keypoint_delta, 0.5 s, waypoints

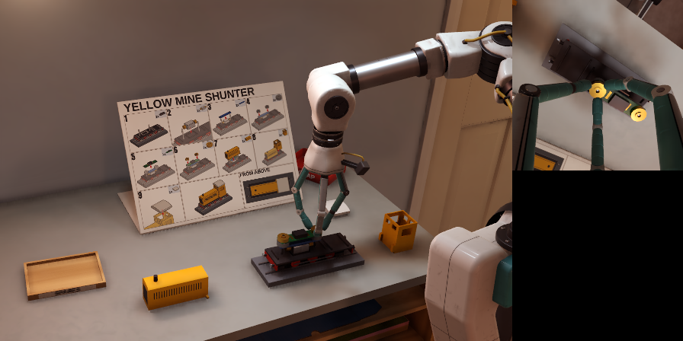R 171 783 1185, 0 100 0, -89 0 -46, 20, tips 0 -16 199, 14 9 199, -14 8 199. Camera 878, 3 48 88, 100 -5 0

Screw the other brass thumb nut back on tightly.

R500490500502500506498500494t500499500i501501500m499500500
